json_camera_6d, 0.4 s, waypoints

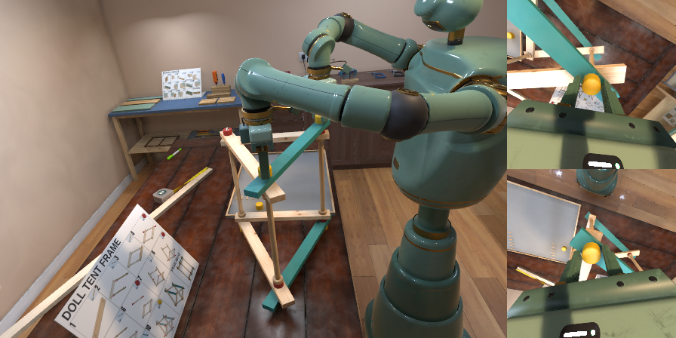R 207 -163 1041, 12 87 48, 39 41 -83, 39. L 26 0 790, 12 87 48, 5 48 -88, 39. Base. Camera 825, -12 -87 -48
{"right": {"position": [0.207, -0.163, 1.041], "rotation": [0.915, -0.281, 0.289, 0.385, 0.405, -0.829], "gripper": 0.039}, "left": {"position": [0.026, 0.000, 0.790], "rotation": [0.992, -0.125, -0.017, 0.045, 0.477, -0.878], "gripper": 0.039}, "base": [0.000, 0.000, 0.000]}

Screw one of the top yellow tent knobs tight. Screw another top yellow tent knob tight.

{"right": {"position": [0.207, -0.164, 1.042], "rotation": [0.910, -0.288, 0.300, 0.399, 0.402, -0.824], "gripper": 0.000}, "left": {"position": [0.026, 0.000, 0.791], "rotation": [0.991, -0.135, 0.004, 0.068, 0.473, -0.879], "gripper": 0.000}, "base": [0.000, 0.000, 0.000]}
